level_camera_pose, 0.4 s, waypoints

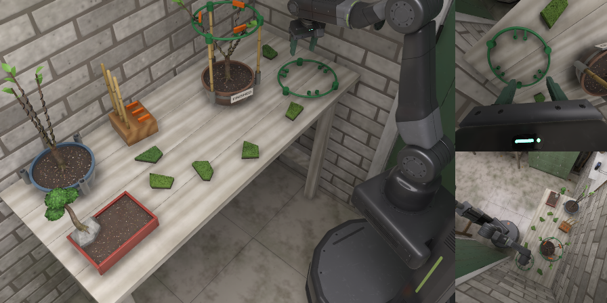R 241 899 1257, -5 99 13, -95 0 -32, 62. Base. Camera 1062, -2 75 66, 100 2 0
R560725564495599513405500468062 B500500500

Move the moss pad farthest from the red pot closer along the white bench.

R546741593492598518410500457062
